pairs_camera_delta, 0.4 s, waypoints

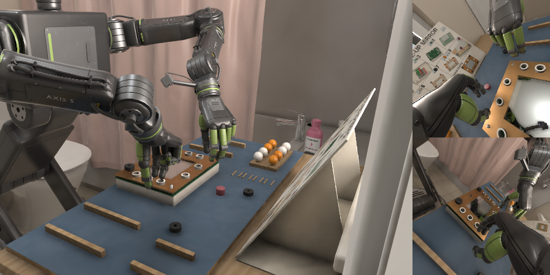R -112 84 732, -4 94 35, 29 -33 90, 33, tips 14 23 124, 23 70 125, 6 71 125, -10 40 66, -22 40 58. L 12 37 869, -3 94 34, -41 -32 85, 34, tips 15 -22 124, 24 -71 125, 6 -71 125, -10 -41 64, -22 -40 58. Base. Camera 423, 3 -94 -34

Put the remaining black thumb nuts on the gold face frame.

R: position x=+46 y=+39 z=-60 rotation rx=-0.3 ry=-5.6 rz=-2.2 grip=+1 thumb thumb_x=+0 thumb_y=+0 thumb_z=+0 index index_x=+0 index_y=+1 index_z=+0 middle middle_x=+0 middle_y=+0 middle_z=+0 ring ring_x=+0 ring_y=+0 ring_z=+0 little little_x=+0 little_y=+0 little_z=+1 | L: position x=+74 y=+33 z=-52 rotation rx=+0.7 ry=-20.4 rz=-8.0 thumb thumb_x=+0 thumb_y=+0 thumb_z=+0 index index_x=+0 index_y=+0 index_z=+0 middle middle_x=-1 middle_y=+0 middle_z=+0 ring ring_x=+0 ring_y=+0 ring_z=+1 little little_x=+0 little_y=+1 little_z=+1 | base forward=+0 left=+0 turn_left=+0.0
